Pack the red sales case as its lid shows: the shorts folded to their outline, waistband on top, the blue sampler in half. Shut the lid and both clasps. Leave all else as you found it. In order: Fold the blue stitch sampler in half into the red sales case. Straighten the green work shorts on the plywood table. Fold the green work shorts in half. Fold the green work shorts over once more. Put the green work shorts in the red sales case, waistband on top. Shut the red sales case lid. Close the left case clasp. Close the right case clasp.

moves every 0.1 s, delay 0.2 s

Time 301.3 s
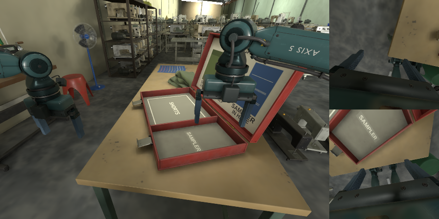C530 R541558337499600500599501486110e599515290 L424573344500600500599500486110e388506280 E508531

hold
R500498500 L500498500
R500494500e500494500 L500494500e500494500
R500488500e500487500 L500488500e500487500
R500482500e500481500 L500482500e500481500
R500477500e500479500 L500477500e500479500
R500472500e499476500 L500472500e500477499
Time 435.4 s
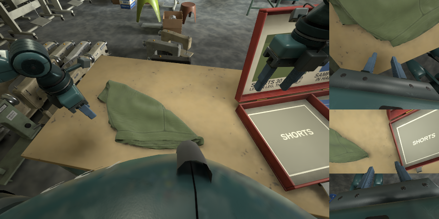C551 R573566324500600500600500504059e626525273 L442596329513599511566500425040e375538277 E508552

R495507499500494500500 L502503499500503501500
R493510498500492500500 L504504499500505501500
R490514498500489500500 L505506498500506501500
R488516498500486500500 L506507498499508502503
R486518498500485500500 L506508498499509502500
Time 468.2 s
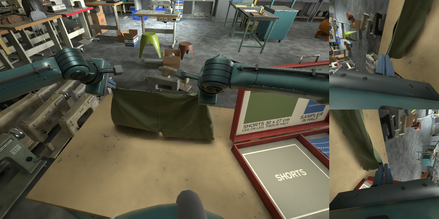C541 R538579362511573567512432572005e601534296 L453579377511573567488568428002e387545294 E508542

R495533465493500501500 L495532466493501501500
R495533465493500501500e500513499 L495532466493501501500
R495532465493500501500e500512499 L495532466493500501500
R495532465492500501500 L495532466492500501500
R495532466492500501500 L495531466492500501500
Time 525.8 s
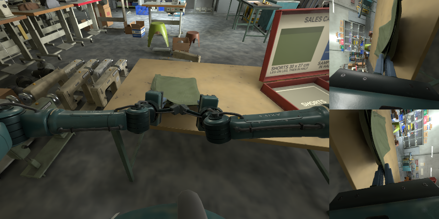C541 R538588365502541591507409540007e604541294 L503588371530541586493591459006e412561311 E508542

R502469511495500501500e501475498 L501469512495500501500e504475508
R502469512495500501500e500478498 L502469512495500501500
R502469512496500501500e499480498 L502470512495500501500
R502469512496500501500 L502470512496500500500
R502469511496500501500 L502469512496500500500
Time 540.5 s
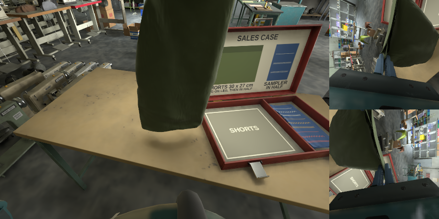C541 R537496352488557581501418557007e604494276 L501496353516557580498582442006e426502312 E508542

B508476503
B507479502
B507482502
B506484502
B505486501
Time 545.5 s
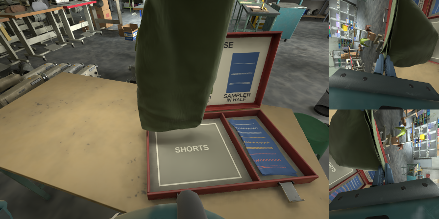C541 R537496352488557581501418557007e606494276 L501496353516557580498582442006e428502312 E508542

hold
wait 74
R501500500 L501500500
R502500501 L502500500
R504500502500499500500 L504500501500499500500
R505500503 L505500501
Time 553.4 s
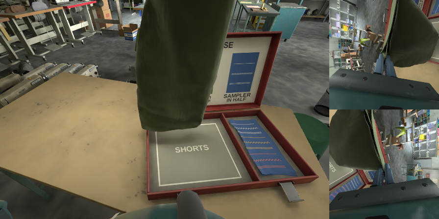C541 R537496352488557581501418557007e606494276 L502496353516557580498582442006e428502312 E508542

R506500503500499500500 L506500501500498500500
R507500503500498500500 L506500502
R508500504500498500500 L507500502500498500500
R509501505499498500500 L509500502499498500500
R510501505499498500500 L510500502499498500500
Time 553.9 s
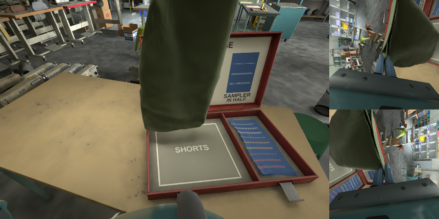C541 R540496354486557581500418558007e608496276 L505496354514557581499582442006e431501313 E508542

R511502506500498500500 L511501503500498499500
R511503507500498500500 L511502504500497499500
R511503508499497500500 L511503505499497500500
R512503508 L511504505499497500500
R512505508499498500500 L512504505499498500500
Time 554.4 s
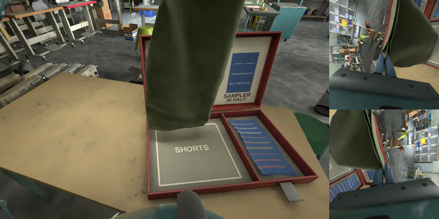C541 R545497357482558579498419559007e610499276 L510497355510559580502581441006e437500313 E508542

R511505509499498499500 L511505506499498499500
R509505510499498499500 L509505508499498499500
R508506510499499500500 L508506508
R507506509499499500500 L506506509499499500500
R505506509499500500500 L505506509
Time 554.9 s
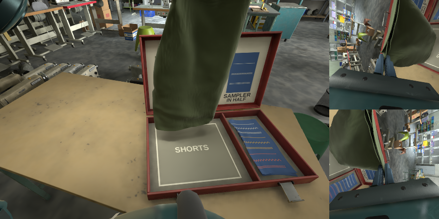C541 R551500362480560577495420560007e612503276 L516500359507560580505579439006e444500314 E508542

R504507510498500500500 L504507510498500500500
R504509510 L504508510498500499500
R504510510499500499500 L504509509
R504510509499500499500 L503510508499500500500
R503510508498500500500 L503510508498500500500
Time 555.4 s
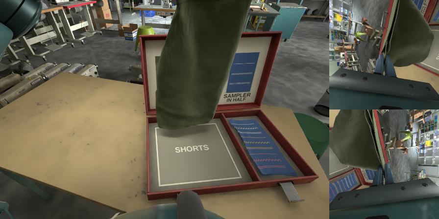C541 R554504367479562576495422563006e612505278 L519504364507562578506578437006e447502315 E508542

R502510508498500500500e499501502 L503510508
R502510507 L502510507499500500500
R502509506499500500500 L501509506498500500500
R503509505 L501508506
R502508505499500500500 L502507505
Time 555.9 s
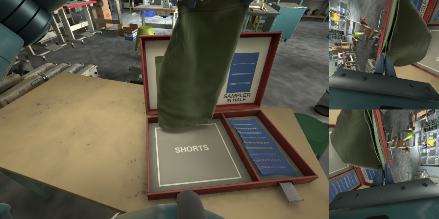C541 R555509371479564574494424565006e611507280 L520509368507564576505576436006e448505317 E508542

R502506505 L501506504499500500500
R501505504499500500500 L501505503
R501504503 L501504503
R500503502 L500503502
R500502501 L500502501
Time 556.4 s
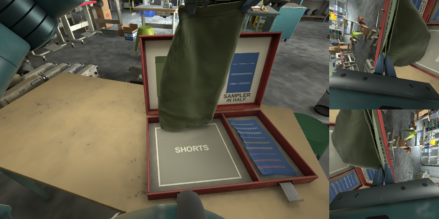C541 R556514374479566572494425566006e611509281 L521514371507566575505575434006e449507318 E508542

hold
L500500500
hold
hold
hold
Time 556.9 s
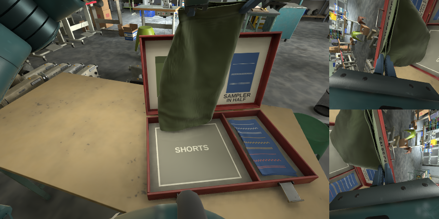C541 R556514375479566572494425566006e611509282 L521514371507566575505575434006e449508318 E508542

hold
L500499499
hold
hold
hold
hold
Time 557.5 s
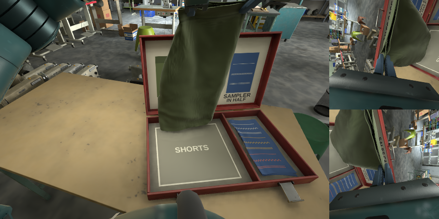C541 R556514375479566572494425566006e611509282 L521514371507566575505575434006e449508318 E508542

hold
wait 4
R500499500
R500499501499500499500 L499499501
R500500503 L499499503
R499500505 L499500505499499499500
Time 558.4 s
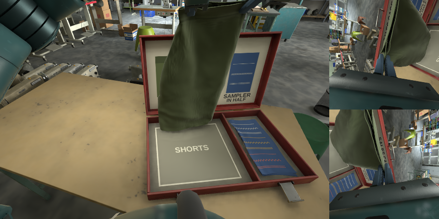C541 R556514375479566572494425566006e611509282 L521514371507566575505575434006e449508318 E508542

R499500506 L499500506
R500500507 L499500507
R500500507 L499500507
R500500507 L499500507
R500499506 L499500506
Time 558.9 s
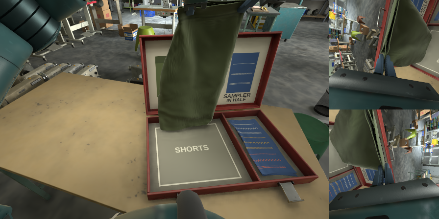C541 R556514377480567572494426567006e609509284 L521514374507566574507574433006e450508318 E508542

R500499505 L499500505
R500500504 L500499504
R500500502 L500499502
hold
hold
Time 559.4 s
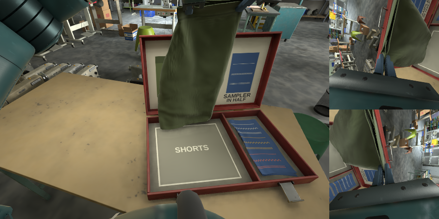C541 R556514380480567572494426567006e607509285 L521514377507566574507574433006e450509318 E508542

hold
hold
hold
hold
hold
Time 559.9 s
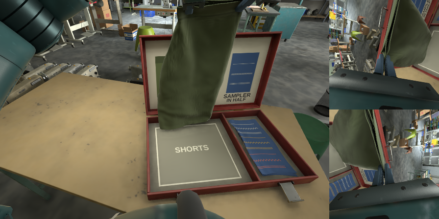C541 R555514381480567572494426567006e607509285 L521514377507566574506574433006e450509318 E508542

hold
R500501499 L500501499
R500502498 L500502498499500500500
R501503497499500499500 L500503497
R501505495 L500504495499500500500
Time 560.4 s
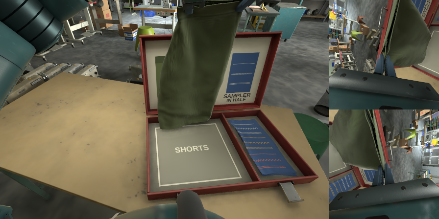C541 R555514380480567572494426567006e607509285 L521514377507566574507574433006e450509318 E508542

R501507493499500500500 L500507493499500500500
R501509491498500500500 L500509491498500500500e496500500
R501510489498500500500 L501510489498500500500
R501511487498500500500 L501510487498500500500
R502512484497500500500e510501491 L501512484497500500500
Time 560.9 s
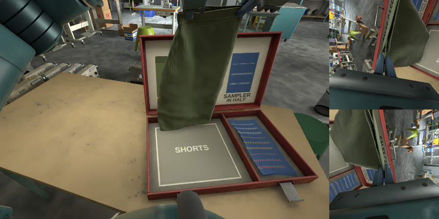C541 R556518378480568570493427568006e609510284 L521518374508568573506573432006e449510319 E508542

R502512482496500500500 L501513482496500500500
R502511481497500499500 L502513480496500500500
R502513481497500499500 L502512480496500499500
R502514482496500500500 L502513481496500499500
R502514482496500500500 L501514482496500500500
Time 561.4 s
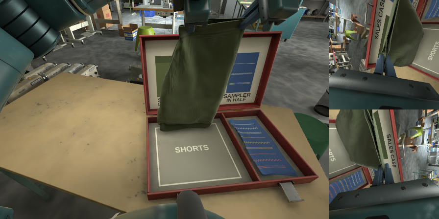C541 R557524369480572567493431572006e614511280 L521524366508571569506569428006e447512319 E508542

R501514482496500500500 L501514482496499500500
R502514482496500500500 L502514482496500500500
R502514482497500499500 L502515482496500500500
R501515482497500499500 L501515482496500500500
R501515482496500500500 L501515482496500500500e497498499
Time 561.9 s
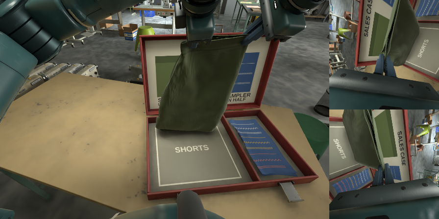C541 R558532359481576562493436576006e619514275 L522531356508576565507564424006e447515320 E508542

R501515482496500500500e507502491 L502515482496500500500e496492498
R502515483496499500500e507501490 L502515482496500499500e498496499
R502515483496499500500 L502515482496500499500
R502516483496500499500 L501516483496500500500
R501516483496500499500 L501515483496500500500
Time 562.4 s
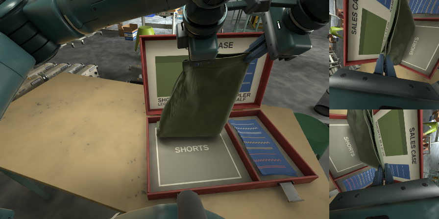C541 R558540350481580557493441580006e623516271 L523540347509580560507559420006e446515320 E508542

R501516483496500500500 L502516482496500500500
R501516483496500500500 L502516483496500500500e501500500
R502516484496500499500 L502516483496500500500e499495499
R502516484496500499500 L501515483496500499500e500497499
R501516483496500500500 L501516483495500499500
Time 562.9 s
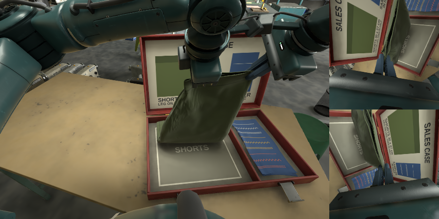C541 R559548341482584551492447584005e627519266 L524548337509584554507554416006e447517321 E508542

R501517483496500500500 L501517484495500500500
R502517484496500500500 L502517483495500500500
R502517484496500499500 L502517483496500500500
R502516484495500499500 L501517484496500500500
R501516484495500500500 L501517484495500499500
